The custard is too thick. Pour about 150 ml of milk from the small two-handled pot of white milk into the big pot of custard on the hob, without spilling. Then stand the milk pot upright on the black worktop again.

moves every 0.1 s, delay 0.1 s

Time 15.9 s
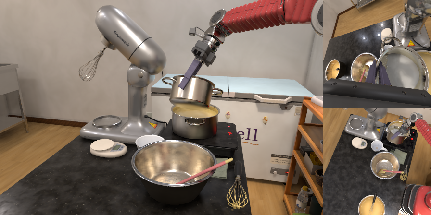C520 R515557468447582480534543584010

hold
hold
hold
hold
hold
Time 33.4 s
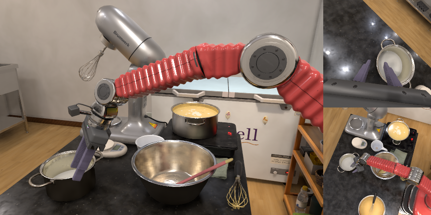C520 R430606405452587490460488591050

R513473497491504513500
R515470496490504514500
R516471496490504514500
R517474495490504514500
R516477495491504513500
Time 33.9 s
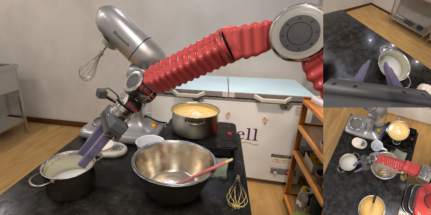C520 R437594403434573482468495595050

R512482496493503510500
R508488497496501506500
R504494498498500503500
hold
hold
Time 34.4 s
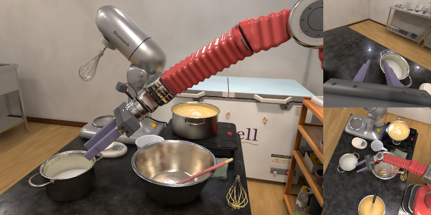C520 R442588402424561478472500596050

R500499500
hold
hold
R500498500
hold
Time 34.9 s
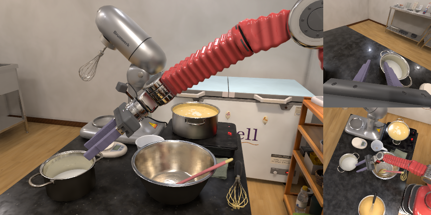C520 R442588402424562478472500596050

hold
hold
hold
hold
hold
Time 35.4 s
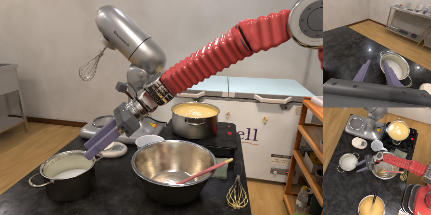C520 R441587402424562478472500596050

hold
hold
hold
hold
hold
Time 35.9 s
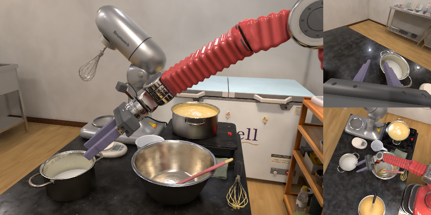C520 R441587402424562478472500596050

hold
hold
hold
hold
hold
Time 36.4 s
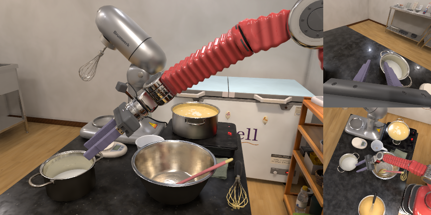C520 R441587402424562478472500596050

done
